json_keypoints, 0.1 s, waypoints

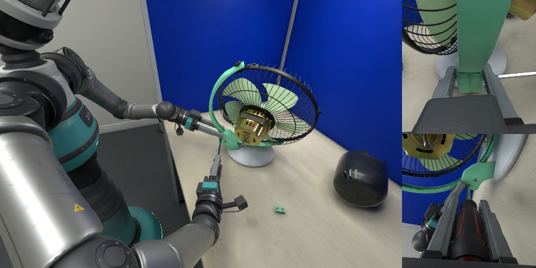R 427 -113 78, 50 86 -4, 11 -11 -99, 30. L 495 37 90, 84 -42 -35, -45 -89 0, 38. Camera 256 -515 507, 22 78 -58, 95 -30 -3
{"right": {"points": [367.1, -216.4, 82.2, 424.4, -110.0, 102.5, 430.0, -115.2, 53.5]}, "left": {"points": [394.3, 87.4, 132.2, 481.6, 10.9, 90.0, 507.9, 62.9, 90.3]}}

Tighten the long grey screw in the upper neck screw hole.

{"right": {"points": [367.5, -216.5, 79.9, 419.3, -108.0, 86.1, 433.0, -115.7, 73.7]}, "left": {"points": [393.7, 86.0, 131.1, 483.0, 13.4, 90.1, 504.3, 54.1, 90.1]}}
